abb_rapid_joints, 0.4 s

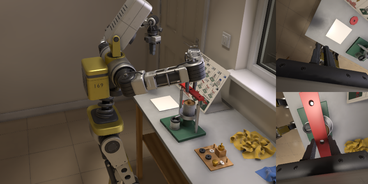R joints 108 27 -105 97 -75 81 -27, 442 -82 254, 0 1 -100, 100 8 0, 34. L joints 97 73 -75 113 -79 109 61, 370 335 322, 0 0 -100, 33 -94 0, 12. Torso joints 464. Base. Camera -305 -1435 1074, 27 83 -48, 95 -31 -1
T_ROB_R: MoveAbsJ [108.1,26.8,-105.0,97.2,-74.7,81.4,-27.3], vmax, fine, tool0;
T_ROB_R: g_MoveTo 33.9;
T_ROB_L: MoveAbsJ [96.9,73.0,-75.4,112.7,-79.5,108.7,61.1], vmax, fine, tool0;
T_ROB_L: g_MoveTo 12.4;
Set_torso [464.4];
Set_base [0.0,0.0,0.0];

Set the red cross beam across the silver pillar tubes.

T_ROB_R: MoveAbsJ [107.3,26.7,-105.4,97.4,-75.5,80.6,-27.0], vmax, fine, tool0;
T_ROB_R: g_MoveTo 0.2;
T_ROB_L: MoveAbsJ [96.9,73.0,-75.4,112.8,-79.5,108.6,61.1], vmax, fine, tool0;
